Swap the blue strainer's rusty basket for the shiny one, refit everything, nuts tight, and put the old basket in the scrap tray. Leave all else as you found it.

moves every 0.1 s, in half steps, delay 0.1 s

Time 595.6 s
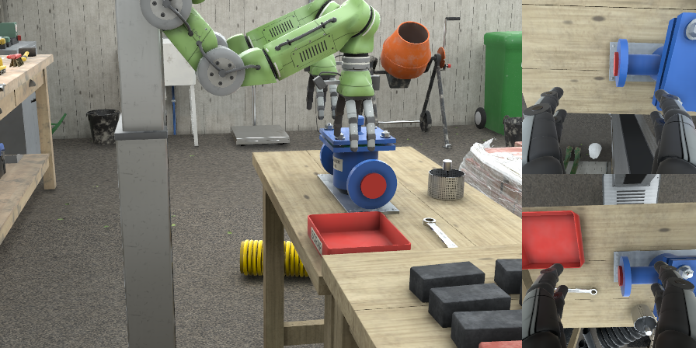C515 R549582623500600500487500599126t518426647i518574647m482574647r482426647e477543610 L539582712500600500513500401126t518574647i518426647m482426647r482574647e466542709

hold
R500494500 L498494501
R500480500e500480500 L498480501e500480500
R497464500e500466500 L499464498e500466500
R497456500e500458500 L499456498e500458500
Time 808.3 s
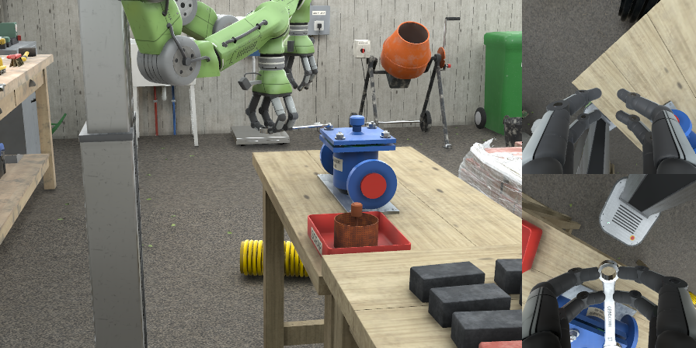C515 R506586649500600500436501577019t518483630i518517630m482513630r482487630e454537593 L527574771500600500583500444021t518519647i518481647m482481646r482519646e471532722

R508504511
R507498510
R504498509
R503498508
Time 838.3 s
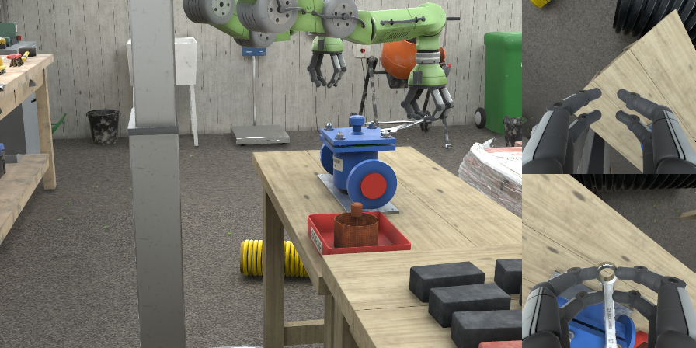C515 R606587692504600497568495427019t519481631i518516629m482511630r482486630e537518653 L550574787500600500582500443021t518519647i518481647m482481646r482519646e494530737

R506498484498506501500i496475479m495478482r495523485
R511498480500510503500i496475479m495478482r495523485
R513498476500514500500i496475480m495478482r495524485
R513498476500518500500i495475480m495478482r495524485
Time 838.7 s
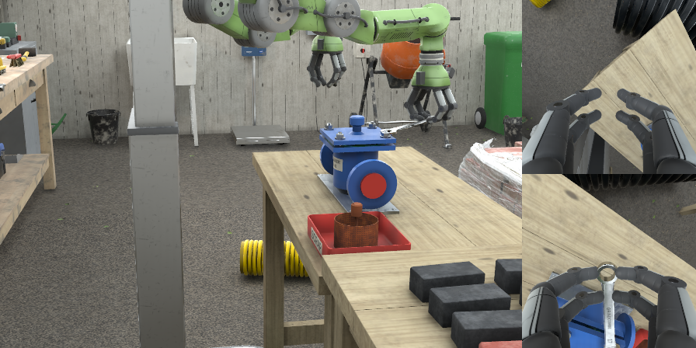C515 R608587688503600496562495422019t519481631i518516629m482511630r482485630e539517652 L550574787500600500582500443021t518519647i518481647m482481646r482519646e494530737

R512498475500516500500i495474479m495478482r495524485
R506496481500512500500i495474479m495478482r495523485
R495498493500500500500i495475479m495478482r495524485
R487498502498494501500i495474479m495478482r495524485
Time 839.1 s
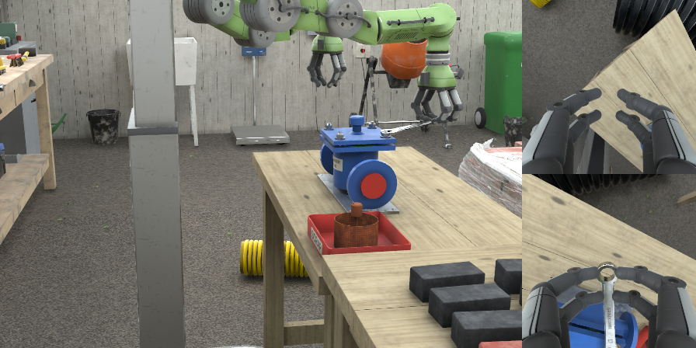C515 R610587685503600496556495417019t519481631i518516629m482511630r482485630e540518650 L550574787500600500582500443021t518519647i518481647m482481646r482519646e494530737

R487498502498494501500i495475479m495478482r495524485
Ri495474479m495478482r495524485
Ri495474479m495478482r495523485
Ri495474479m495478482r494524485
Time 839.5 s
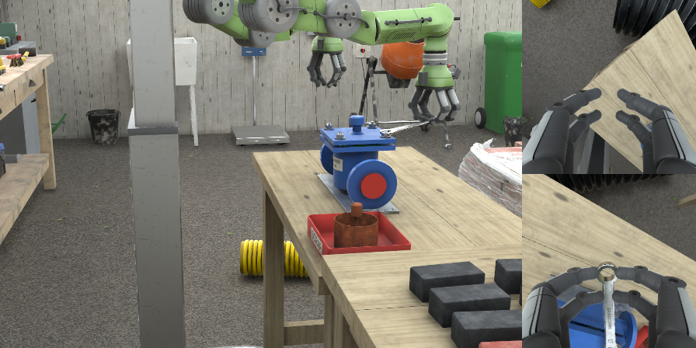C515 R608587686503600496558495419019t519481631i518516629m482511630r482486630e539518651 L550574787500600500582500443021t518519647i518481647m482481646r482519646e494530737

R498500497i495475479m495478482r494524485
R492500496500498500500i495475479m495478482r494524485
R488500494i495474479m495478482r494524485
R489500488500502500500i495474479m494478482r494524485
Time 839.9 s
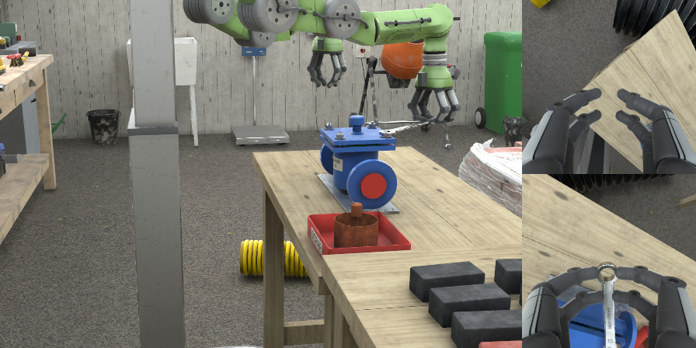C515 R607588685503600496559495419019t519481631i518516629m482511630r482486630e538519650 L550574787500600500582500443021t518519647i518481647m482481646r482519646e494530737

R496498483500506500500i495474479m494478482r494524485
R502500479500512500500i495474479m494478482r494524485
R509502472500518503500i495475479m494478482r494524485
R515502458500528503500i495474479m494478482r494524485
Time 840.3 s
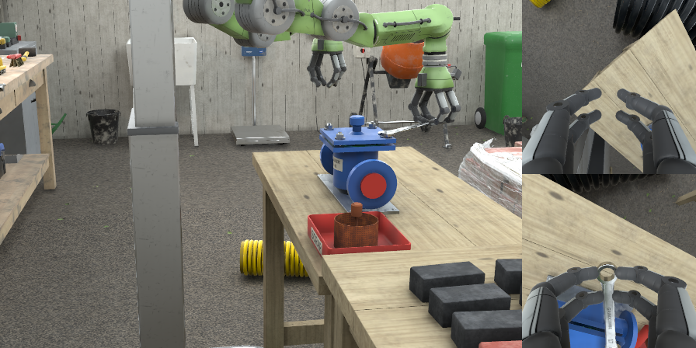C515 R609588682502600496553495415019t519481631i518516629m482511630r482486630e539519648 L550574787500600500582500443021t518519647i518481647m482481646r482519646e494530737

R519500447500536500500i495474478m494478482r494524485
R518498441500540500500i495474478m494478482r494524485
R515498438498540501500i495474478m494478482r494524485
R510500437498540501500i495474479m494478482r494524485
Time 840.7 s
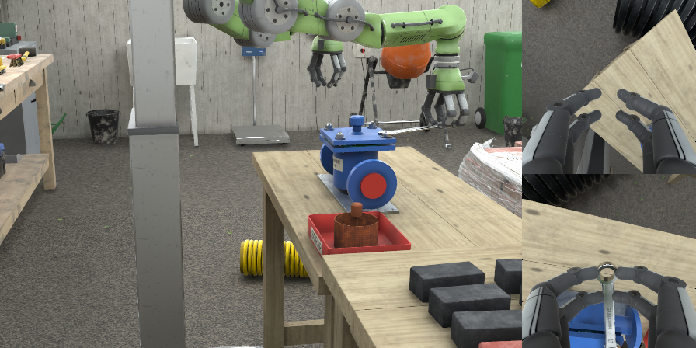C515 R614588672501600496529496404019t519481631i518516629m482511630r482485630e541519644 L550574787500600500582500443021t518519647i518481647m482481646r482519646e494530737

R507500437497540500500t500517490i495474479m494478482r494524485
R501500436497540500500i495474479m494478482r494524485
R497500433500540500500i495474479m494478482r494524485
R493502434500540500500i495474479m494478482r494524485
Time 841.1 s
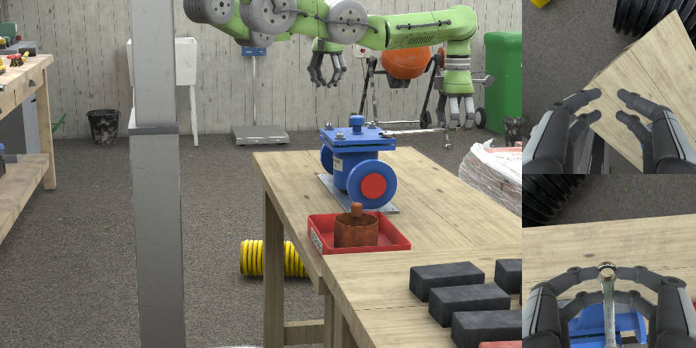C515 R616588660500600496501496400019t519481631i518516629m482511630r482485630e541521639 L550574787500600500582500443021t518519647i518481647m482481646r482519646e494530737

R489502435498540501500i495474479m494478482r494524485
R484500435498540501500i495474478m494478482r494524485
R480500433498540501500i495474478m494478482r494524485
R474502435498542501500i495474479m494478482r494524485
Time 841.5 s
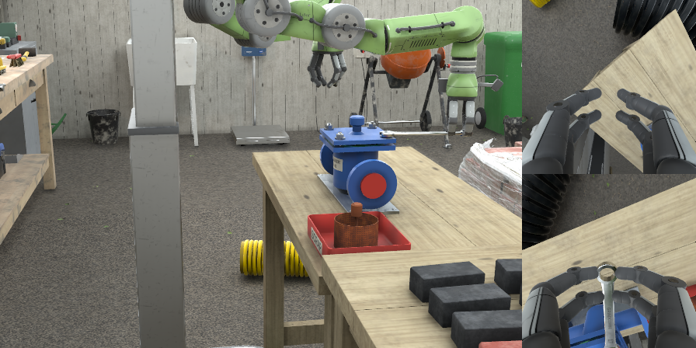C515 R614588648499600496473495404019t519481631i518516629m482511630r482485630e539523634 L550574787500600500582500443021t518519647i518481647m482481646r482519646e494530737

R471502437498542501500i495474479m494478482r494524485
R468502440500540503500i495474478m494478482r494524485
R463502440500540503500t500517490i494475479m494478482r494524485
R458500444498540501500i494475479m494478482r494524485
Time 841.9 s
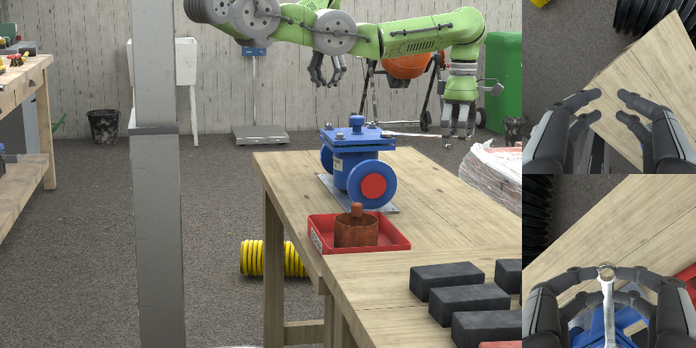C515 R609588637497600497447496415019t519481631i518515629m482511630r482485630e534526629 L550574787500600500582500443021t518519647i518481647m482481646r482519646e494530737

R455500446498540501500i494475479m494478482r494524485
R452502448500540503500t499517491i494475479m494478482r494524485
R447502452500540503500i494475479m494478482r494524485
R444502454498540501500i494475479m494478482r494524485
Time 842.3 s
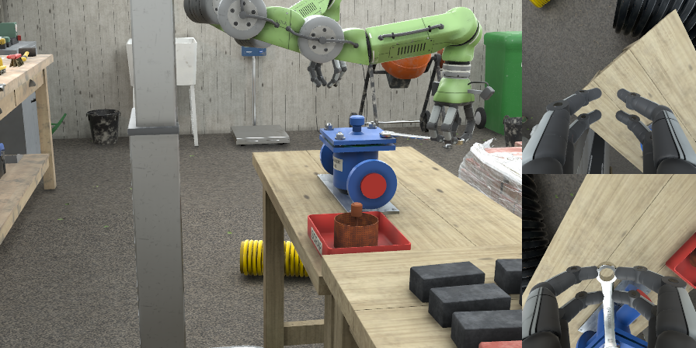C515 R602588628497600497426496433019t519481631i518515629m482511630r482485630e526529625 L550574787500600500582500443021t518519647i518481647m482481646r482519646e494530737

R440502459500542503500t500517490i494475479m494479482r494524485
R438502463500540503500i494475479m494479482r494525485
R444504468500534503500i494475479m494479482r494525485
R462502480500520503500t499517491i494475479m494479482r494525485
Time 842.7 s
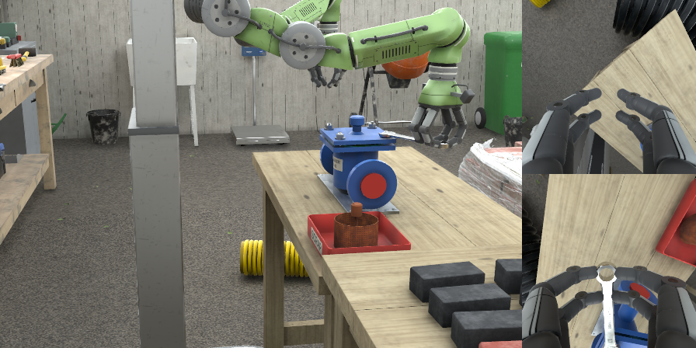C515 R592588621496600498410496456019t520480631i518515629m482511630r482485630e517532623 L550574787500600500582500443021t518519647i518481647m482481646r482519646e494530737

Ri494475479m494479482r494525485
Rt499518489i500478486m500479483r500526484
hold
R483502493500504503500
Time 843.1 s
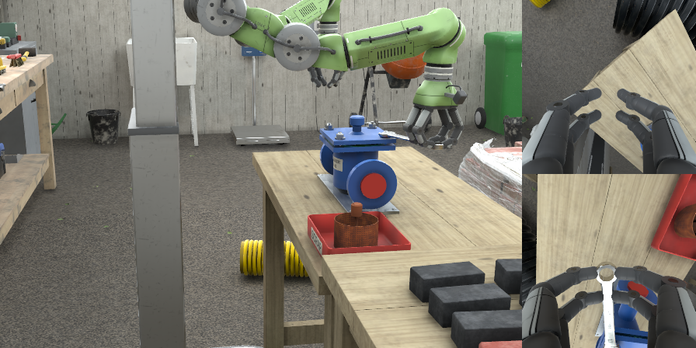C515 R591588621496600498409495458019t519481631i518515629m482511630r482485630e516532623 L550574787500600500582500443021t518519647i518481647m482481646r482519646e494530737

R472502488500512503500
R466502487501516502500
R473502489
hold
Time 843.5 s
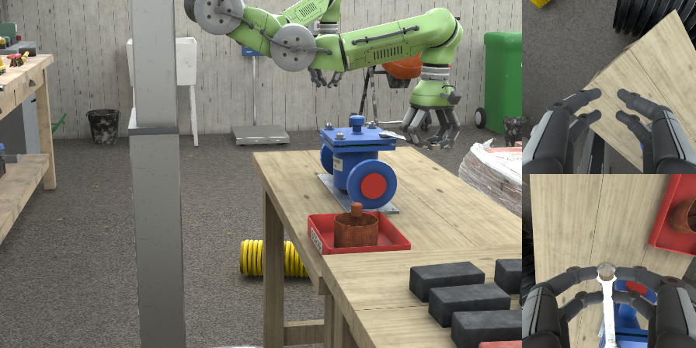C515 R589588620495600498407495465019t519481631i518515629m482511630r482485630e514533622 L550574787500600500582500443021t518519647i518481647m482481646r482519646e494530737

hold
R474502491501510502500
R465502488501516502500e479500498
R469502490501514502500e482500498
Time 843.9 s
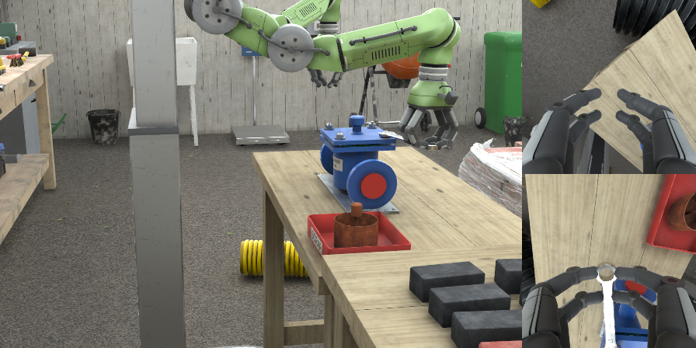C515 R587588619495600498405495470019t519480631i518515629m482511630r482485630e512533622 L550574787500600500582500443021t518519647i518481647m482481646r482519646e494530737

Re494500499
hold
hold
R475502493501510502500
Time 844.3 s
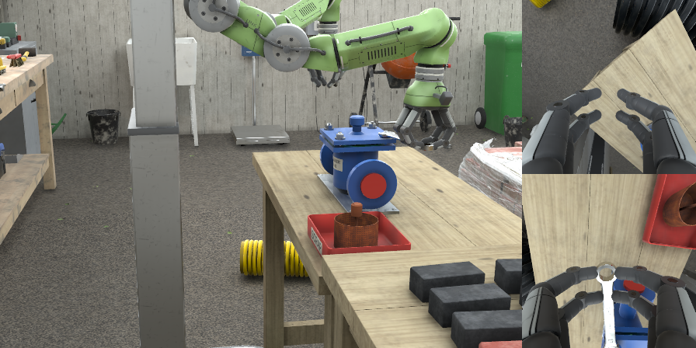C515 R586588619495600498404495472019t519480631i518515629m482511630r482485630e511532622 L550574787500600500582500443021t518519647i518481647m482481646r482519646e494530737

R464502491501516502500
R467502491
R477502494501506502500
hold
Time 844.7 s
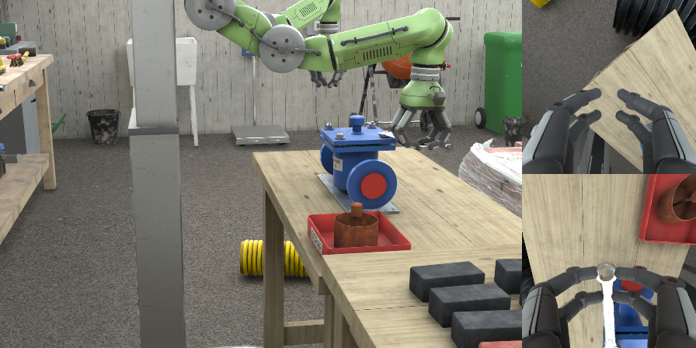C515 R583587618495600498403495478019t519480631i518515629m482511630r482485630e509533622 L550574787500600500582500443021t518519647i518481647m482481646r482519646e494530737

hold
R474504494501510502500
R464504494501516502500
R467502494501514502500
